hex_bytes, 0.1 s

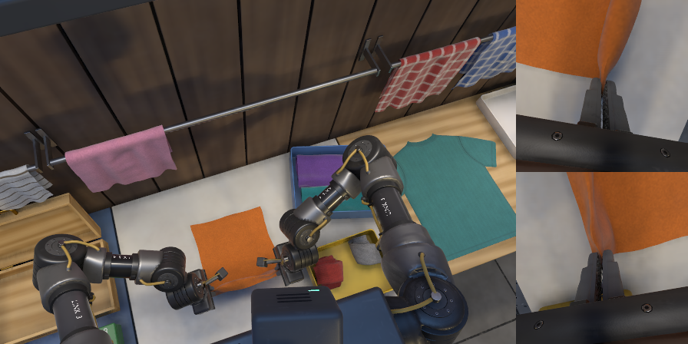R 71 1182 213, -20 98 -2, -31 -4 95, 4. L -134 1183 150, 20 97 11, 31 5 -95, 4. Camera 1284, 0 91 42, 100 0 0

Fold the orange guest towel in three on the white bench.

7F787A8258417F9807FFF7F778A8257C18087F1F65
